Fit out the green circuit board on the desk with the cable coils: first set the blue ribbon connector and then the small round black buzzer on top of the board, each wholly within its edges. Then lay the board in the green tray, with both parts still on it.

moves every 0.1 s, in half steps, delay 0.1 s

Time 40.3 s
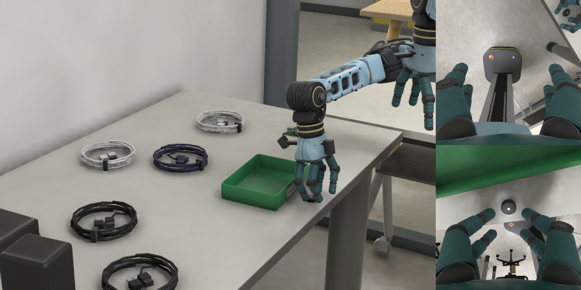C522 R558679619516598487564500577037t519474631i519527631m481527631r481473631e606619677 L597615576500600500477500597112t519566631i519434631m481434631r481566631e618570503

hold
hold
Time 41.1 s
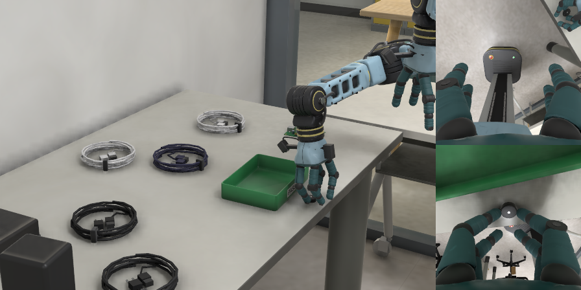C522 R558680619516598487564500577020t519482631i519519631m481516630r481484630e606619677 L597615576500600500477500597112t519566631i519434631m481434631r481566631e618570503

Rt500512495i500481492
Rt500512495i500480492
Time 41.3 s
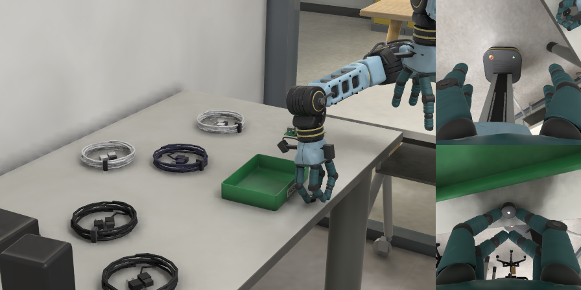C522 R558681619516598487564500577018t519484630i519518631m481506627r481494626e606619677 L597615576500600500477500597112t519566631i519434631m481434631r481566631e618570504

Rt500512496m500493497r500507497
hold
hold
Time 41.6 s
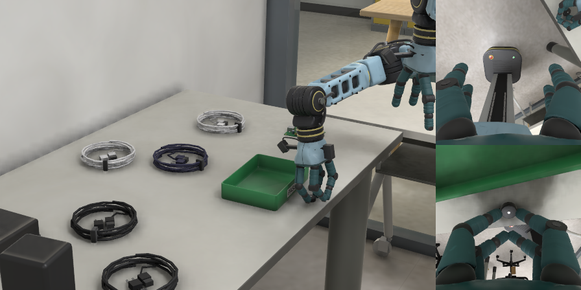C522 R558681619516598487564500576017t519484630i519518631m481506627r481494626e606619677 L597615576500600500477500597112t519566631i519434631m481434631r481566631e618570503

R502484502
R503468510
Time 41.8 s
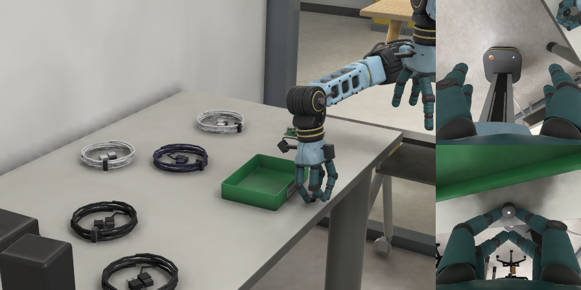C522 R558681619516598487564500576017t519484630i519518631m481506627r481494626e606619677 L597615576500600500477500597112t519566631i519434631m481434631r481566631e618570503

R505448531500506500500
R509438555500512500500
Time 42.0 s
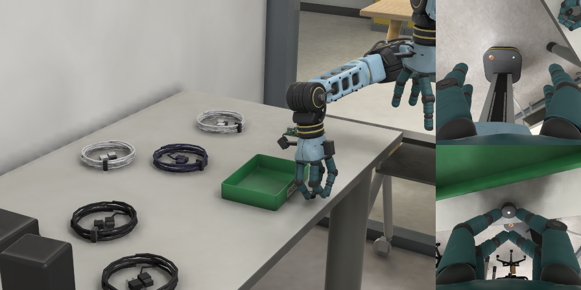C522 R558678620516598487564500576017t519484630i519518631m481506627r481494627e606619677 L597615576500600500477500597112t519566631i519434631m481434631r481566631e618570503

R512438586500520500500
R512442606500528500500
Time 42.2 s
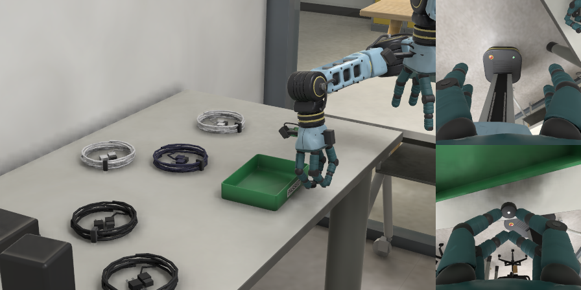C522 R558672625515598486568500574017t519484630i519518631m481506627r481494627e608616680 L597615576500600500477500597112t519566631i519434631m481434631r481566631e618570503

R514452622500534498500
R514460626500538498500
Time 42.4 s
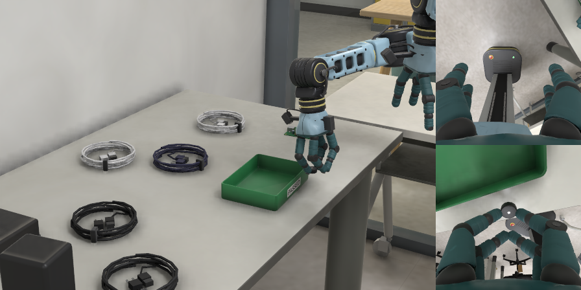C522 R559668634513598485574501568017t519484630i519518631m481506627r481494627e613612686 L597615576500600500477500597112t519566631i519434631m481434631r481566631e618570503

R515470630500540498500
R515476630500544500500
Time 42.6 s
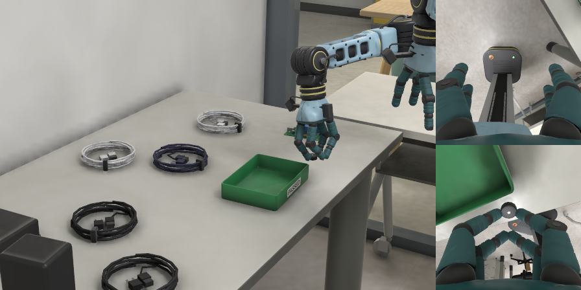C522 R560665645512598483581500559017t519484630i519518631m481506627r481494627e618607691 L597615576500600500477500597112t519566631i519434631m481434631r481566631e618570503

R515482632502546500500
R515484632502548500500
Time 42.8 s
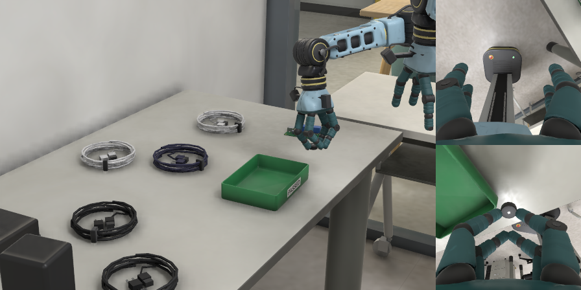C522 R561663656510598481588501548017t519484630i519518631m481506627r481494627e625601696 L597615576500600500477500597112t519566631i519434631m481434631r481566631e618570503

R515490632502548498500
R515494632500548500500
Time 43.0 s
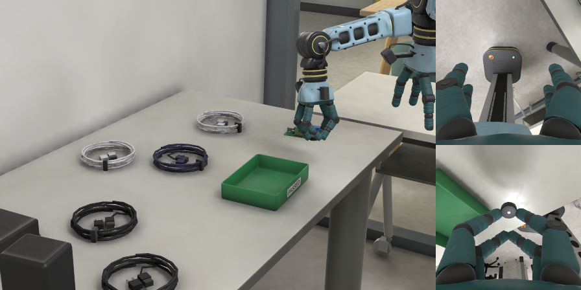C522 R562662668507598480594500535017t519484630i519518631m481506627r481494627e630595698 L597615576500600500477500597112t519566631i519434631m481434631r481566631e618570503

R515500632500546500500
R515504634500544500500
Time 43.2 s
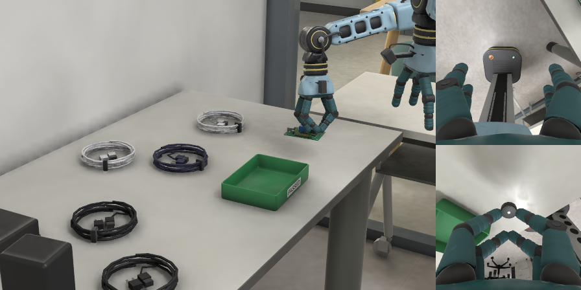C522 R563661679504598479598500521017t519484630i519518631m481506627r481494627e634591700 L597615576500600500477500597112t519566631i519434631m481434631r481566631e618570503

R515508632502542500500
R515514632502540500500
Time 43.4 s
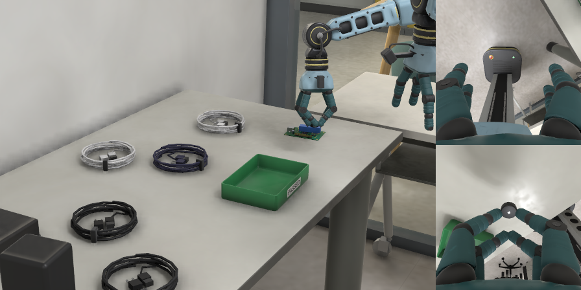C522 R564662690502598478600500508017t519484630i519518631m481506627r481494627e637588700 L597615576500600500477500597112t519566631i519434631m481434631r481566631e618570503

R516524626502536500500
R514532618502530500500
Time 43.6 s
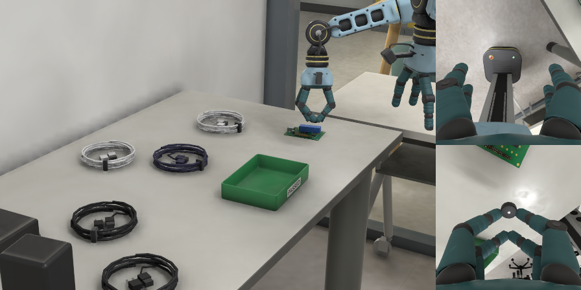C522 R566663702499598478600500497017t519484630i519518631m481506627r481494627e638587700 L597615576500600500477500597112t519566631i519434631m481434631r481566631e618570503

R511540590502522500500
R508542559502516500500
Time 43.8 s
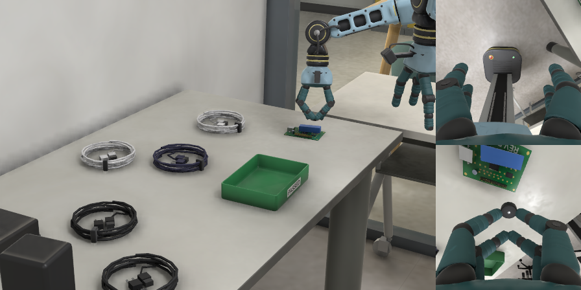C522 R567666712497598478599500488017t519484630i519518631m481506627r481494627e638588700 L597615576500600500477500597112t519566631i519434631m481434631r481566631e618570503

R505530529
hold
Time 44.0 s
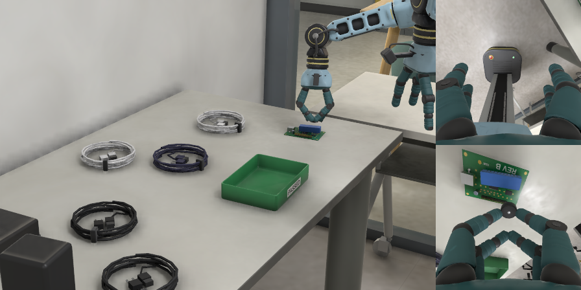C522 R567670717496598478599500483017t519484630i519518631m481506627r481494627e636590700 L597615576500600500477500597112t519566631i519434631m481434631r481566631e618570503

hold
hold
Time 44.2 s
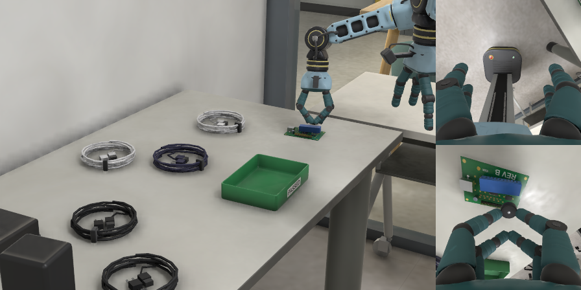C522 R567671718496598479598500482017t519484630i519518631m481506627r481494627e636591700 L597615576500600500477500597112t519566631i519434631m481434631r481566631e618570503

R502508498502500500500
R502518498
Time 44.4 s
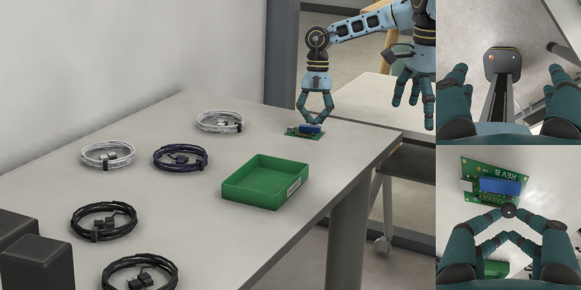C522 R567671718496598479598500482017t519484630i519518631m481506627r481494627e636591700 L597615576500600500477500597112t519566631i519434631m481434631r481566631e618570503

R502528496
R502530496
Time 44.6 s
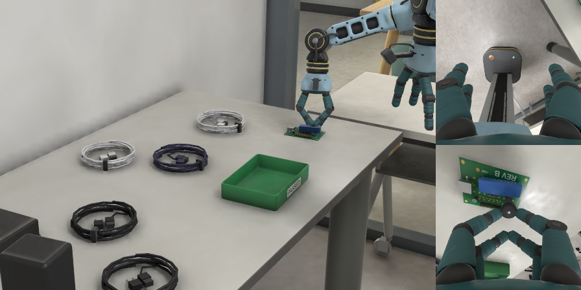C522 R567673718496598480598500482017t519484630i519518631m481506627r481494627e635591700 L597615576500600500477500597112t519566631i519434631m481434631r481566631e618570503

R500528496
R502522498
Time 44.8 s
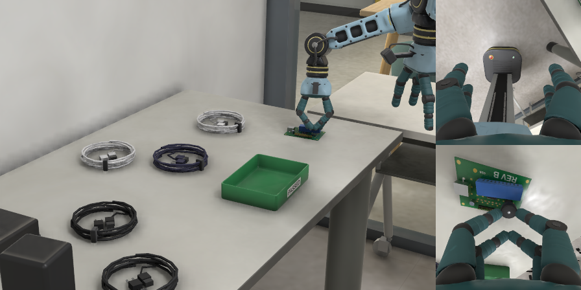C522 R567676717496598480598500482017t519484630i519518631m481506627r481494627e635593700 L597615576500600500477500597112t519566631i519434631m481434631r481566631e618570503

R502516498
R502510498
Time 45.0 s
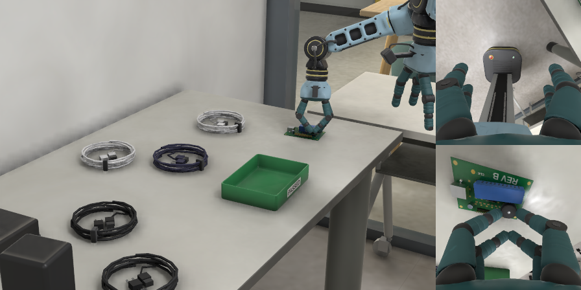C522 R567678717496598480598500482017t519484630i519518631m481506627r481494627e634594700 L597615576500600500477500597112t519566631i519434631m481434631r481566631e618570503

hold
Rt500509497i500485495m500495498r500505498
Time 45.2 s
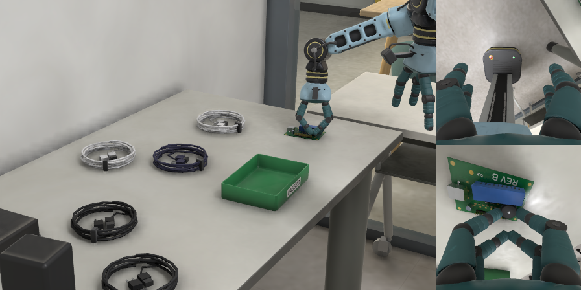C522 R567679717496598480598500482017t519484630i519518631m481506627r481494627e633594699 L597615576500600500477500597112t519566631i519434631m481434631r481566631e618570503

Rt500503499i500495498m500498499r500502499
Rt500499500i500501500m500501500r500499500
Rt500497500i500503500m500503500r500497500
Rt500495500i500504500m500505500r500495500
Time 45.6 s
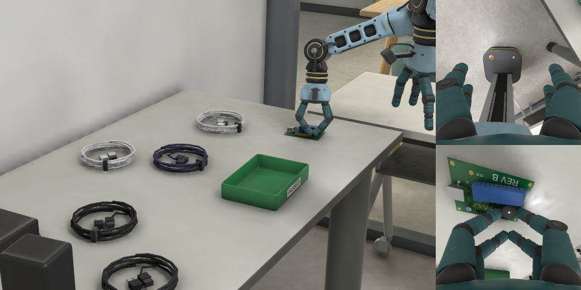C522 R567679717496598480598500482020t519483630i519519631m481507627r481493627e633594699 L597615576500600500477500597112t519566631i519434631m481434631r481566631e618570503

hold
Ri500502500m500507501r500493501
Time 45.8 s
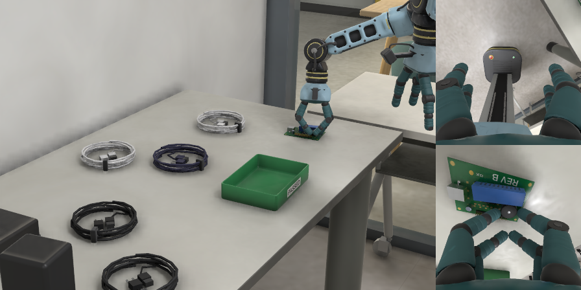C522 R567679717496598480598500482024t519481630i519521631m481509627r481491627e633594699 L597615576500600500477500597112t519566631i519434631m481434631r481566631e618570503

Rm500509503r500492503
Rt500499500m500509503r500491503
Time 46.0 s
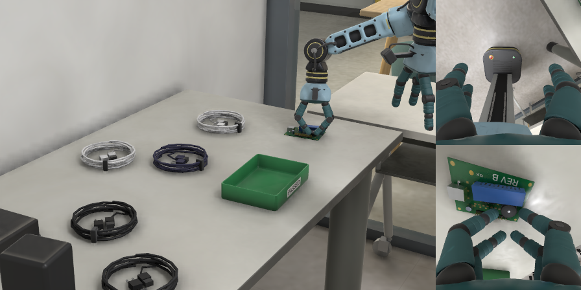C522 R567679717496598480598500482028t519478630i519523631m481512627r481488627e633594699 L597615576500600500477500597112t519566631i519434631m481434631r481566631e618570503

R502490498m500508503r500492503
R502482498
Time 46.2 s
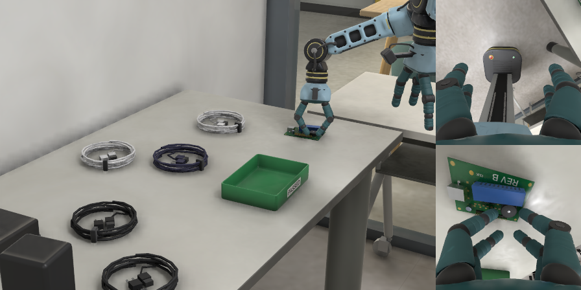C522 R567679717496598480598500482028t519478631i519523631m481517629r481483629e633594699 L597615576500600500477500597112t519566631i519434631m481434631r481566631e618570503

R502464498
R502454498m500502500
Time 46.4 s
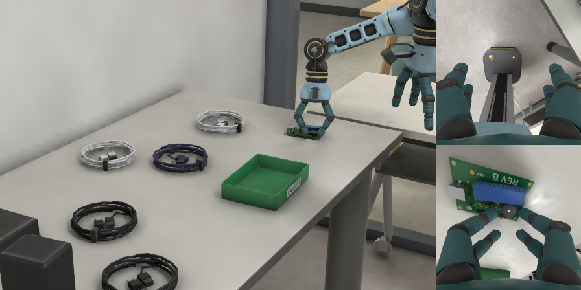C522 R567678717496598480598500482029t519478631i519523631m481521631r481479630e634594700 L597615576500600500477500597112t519566631i519434631m481434631r481566631e618570503

R504450498r500499500
R504458500m500501500
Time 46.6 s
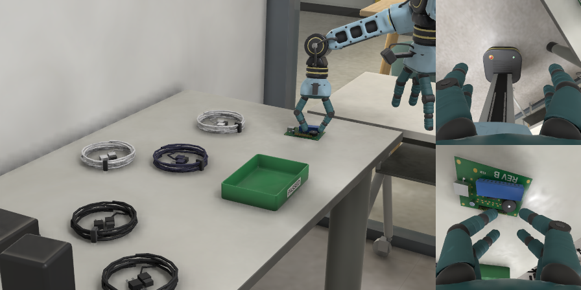C522 R567675717496598480598500482029t519478631i519523631m481522631r481478631e635592700 L597615576500600500477500597112t519566631i519434631m481434631r481566631e618570503

R502472498
hold
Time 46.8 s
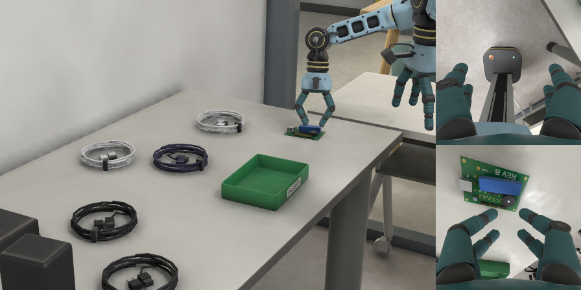C522 R567671717496598480598500482029t519478631i519523631m481523631r481478631e636590700 L597615576500600500477500597112t519566631i519434631m481434631r481566631e618570503

hold
hold
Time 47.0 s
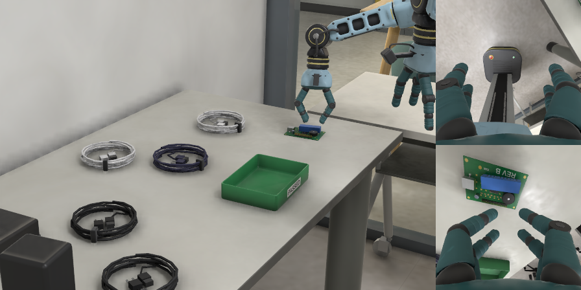C522 R567669717496598480598500482029t519478631i519523631m481523631r481478631e636590700 L597615576500600500477500597112t519566631i519434631m481434631r481566631e618570503

Rt500499500r500499500
Rt500493502i500507502m500507502r500493502
Rt500479504i500520504m500521504r500479504
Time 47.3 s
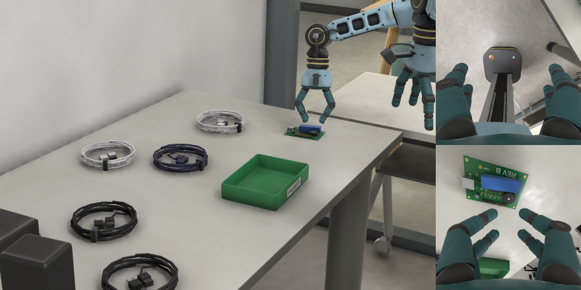C522 R567669717496598480598500482030t519477631i519523631m481523631r481477631e636590700 L597615576500600500477500597112t519566631i519434631m481434631r481566631e618570503

Rt500466502i500534502m500534502r500466502
Rt500466499i500536499m500536499r500464499
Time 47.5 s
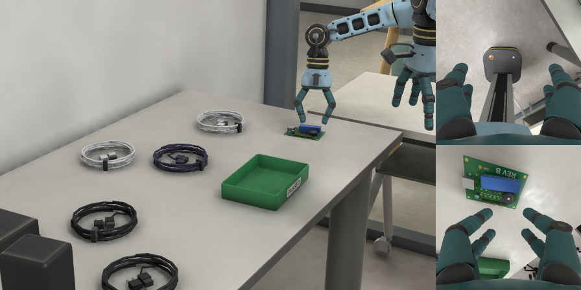C522 R567669717496598480598500482053t519464634i519534634m481534634r481466634e636590700 L597615576500600500477500597112t519566631i519434631m481434631r481566631e618570503

Rt500476497i500527497m500527497r500473497
Rt500488497m500515497
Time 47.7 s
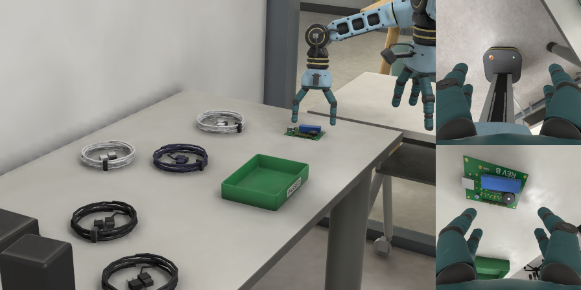C522 R567669717496598480598500482098t519441633i519556634m481556634r481444634e636590700 L597615576500600500477500597112t519566631i519434631m481434631r481566631e618570503

Ri500506498r500494498
hold
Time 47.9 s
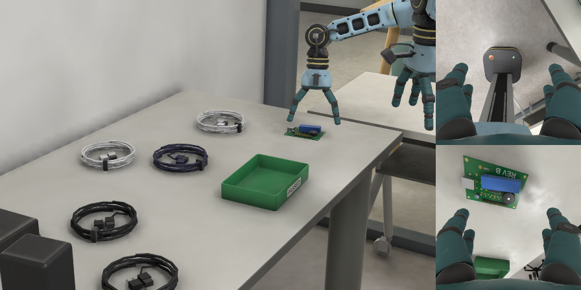C522 R567669717496598480598500482112t519435631i519564632m481565632r481435632e636590700 L597615576500600500477500597112t519566631i519434631m481434631r481566631e618570503

R502498500500498500500t500506500i500495499m500495499r500505499
R500498504502490500500t500512500i500489499m500488499r500511499
R497500508504476500500t500512500i500489500r500512500
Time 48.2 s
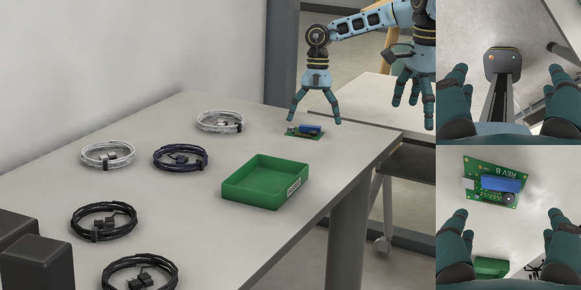C522 R567669717496598480598500483112t519435631i519564632m481565632r481435631e636590700 L597615576500600500477500597112t519566631i519434631m481434631r481566631e618570503

R493502511506458501500t500511500i500489500m500489500r500512500
R490502515510442501500t500511500i500489500m500488500r500512500
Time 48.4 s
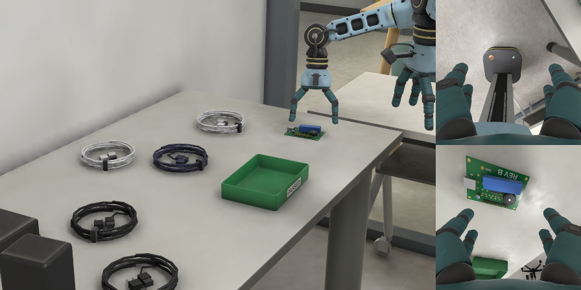C522 R567669718497598480599500488096t519445631i519557631m481556631r481443631e635591700 L597615576500600500477500597112t519566631i519434631m481434631r481566631e618570503

R490502515512432501500t500511495i500489498m500488496r500512496
R492502515514426501500t500504498i500495498m500495498r500505498
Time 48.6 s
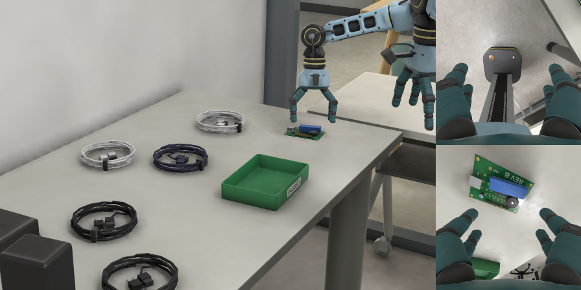C522 R566670719500598482600500503084t519451631i519551631m481551631r481450631e633593699 L597615576500600500477500597112t519566631i519434631m481434631r481566631e618570503

R493502513512424503500t500506500i500491500m500491500r500509500
R494502516512424505500t500502498i500497496m500498497r500502497
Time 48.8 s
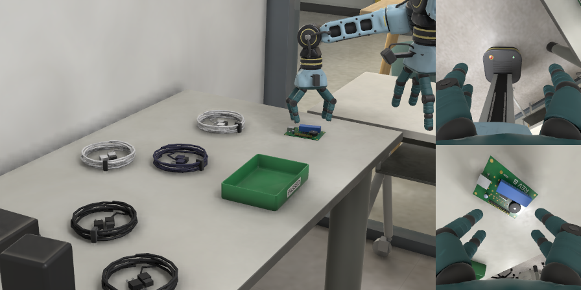C522 R565670721503599486597500524072t519457628i519545630m481544629r481456629e631595699 L597615576500600500477500597112t519566631i519434631m481434631r481566631e618570503

R493502513511424507500t500506499i500492500m500492500r500508500
R492502515511424509500t500509499i500486500m500487499r500513499
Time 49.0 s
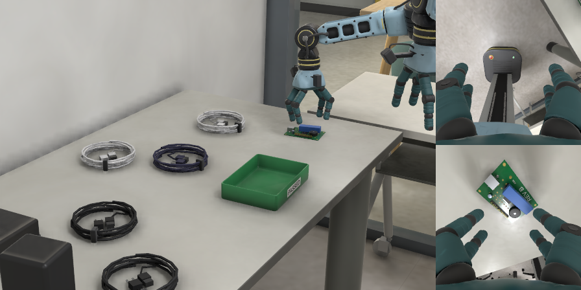C522 R564671722505599490589500546067t519459629i519542630m481541630r481459629e630597698 L597615576500600500477500597112t519566631i519434631m481434631r481566631e618570503

R492502515509424509500t500499499i500501498m500501498r500498498
R494502516509428509500r500495498
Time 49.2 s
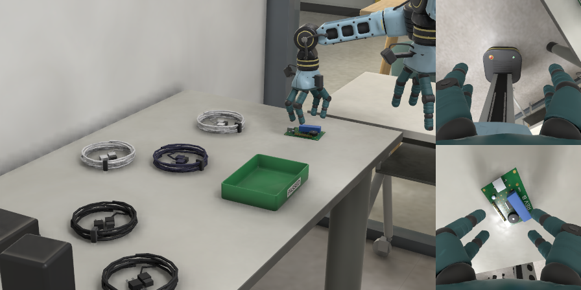C522 R563671724504600494576500564059t519462628i519537629m481537629r481463629e630597698 L597615576500600500477500597112t519566631i519434631m481434631r481566631e618570503

R494502516507440509500
R497502514505454507500
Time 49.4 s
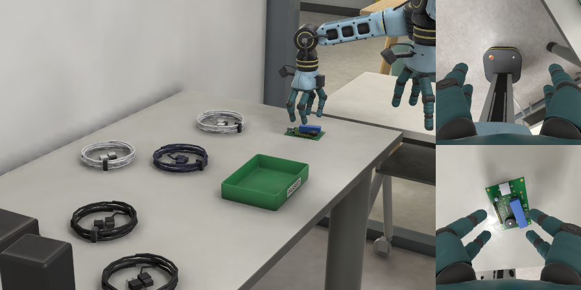C522 R563671726503600498560500580060t519461627i519538628m481538627r481462627e630597698 L597615576500600500477500597112t519566631i519434631m481434631r481566631e618570503

R497500510502474504500
hold
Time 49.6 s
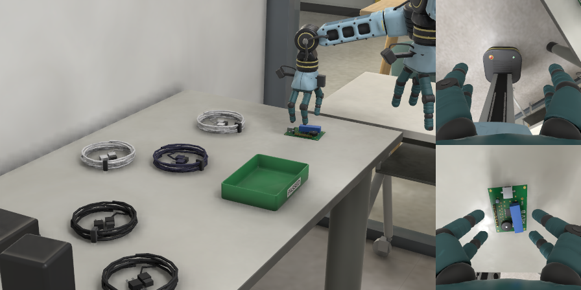C522 R562672727501600500547500588066t519459627i519541627m481541627r481459627e630597698 L597615576500600500477500597112t519566631i519434631m481434631r481566631e618570503

hold
hold
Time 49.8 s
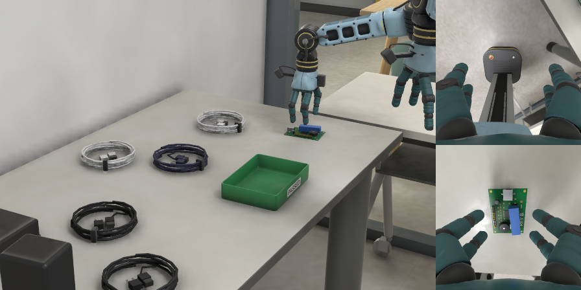C522 R562672728500600500543500590066t519459627i519542627m481541626r481459627e630597698 L597615576500600500477500597112t519566631i519434631m481434631r481566631e618570503

hold
R502510498
R502522498
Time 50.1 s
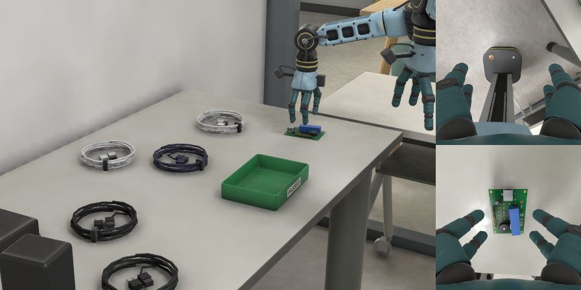C522 R562672728500600500543500590066t519459627i519542627m481541626r481458627e630597698 L597615576500600500477500597112t519566631i519434631m481434631r481566631e618570503

R502536498
R500540498
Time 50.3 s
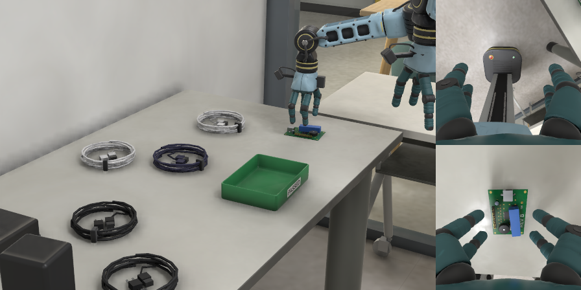C522 R562673728500600500543500590066t519459627i519542627m481541626r481458627e630598698 L597615576500600500477500597112t519566631i519434631m481434631r481566631e618570503

R502540498
R502534498
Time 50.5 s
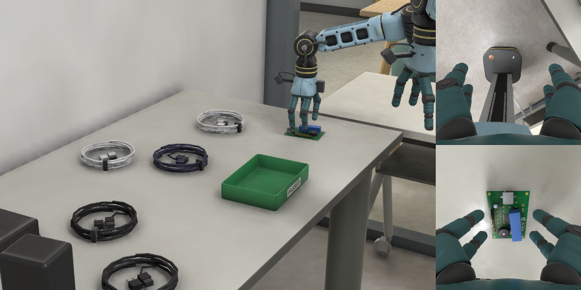C522 R561677728500600499543500590066t519459627i519542627m481541626r481458627e629600698 L597615576500600500477500597112t519566631i519434631m481434631r481566631e618570503

R502526500
R502518498
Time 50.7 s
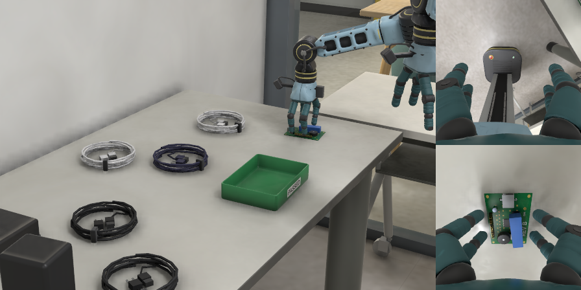C522 R561680728500600499543500590066t519459627i519542627m481541626r481458627e628601697 L597615576500600500477500597112t519566631i519434631m481434631r481566631e618570503

R502512498
R502506498t500503494i500495492m500495492r500505492
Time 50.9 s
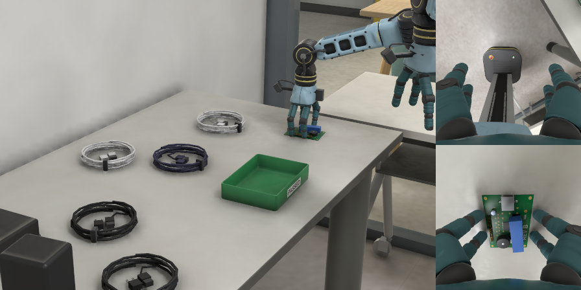C522 R561683728500600499543501590066t519459627i519542627m481541626r481458627e627603697 L597615576500600500477500597112t519566631i519434631m481434631r481566631e618570503

R502508498t500503498i500496500m500496500r500504500
R502508500t500508499i500488499m500488499r500512499
